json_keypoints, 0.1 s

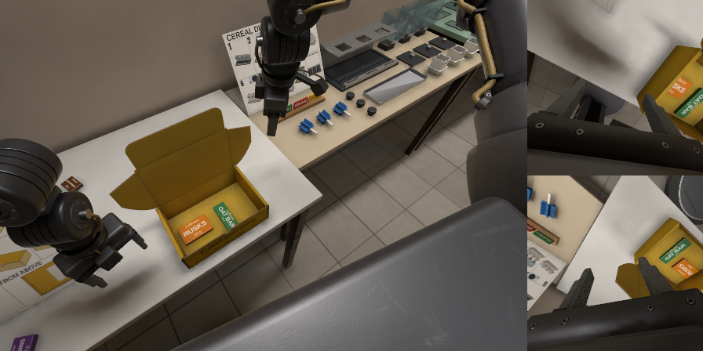R 539 -237 258, 18 -1 -98, -86 48 -16, 69. L 380 180 142, 0 0 -100, 48 -88 0, 88. Base. Camera 117 -29 676, 53 -23 -81, -40 -92 0
{"right": {"points": [517.4, -235.5, 376.4, 577.2, -258.5, 265.5, 500.0, -215.6, 251.1]}, "left": {"points": [379.5, 180.4, 262.4, 406.0, 132.7, 142.6, 353.7, 227.6, 142.2]}, "base": [0.0, 0.0, 0.000]}

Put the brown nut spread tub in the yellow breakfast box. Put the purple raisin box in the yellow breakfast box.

{"right": {"points": [559.8, -263.3, 350.2, 608.9, -300.3, 237.9, 552.5, -231.9, 226.3]}, "left": {"points": [379.8, 180.6, 262.2, 406.3, 132.8, 142.3, 353.9, 227.8, 142.0]}}
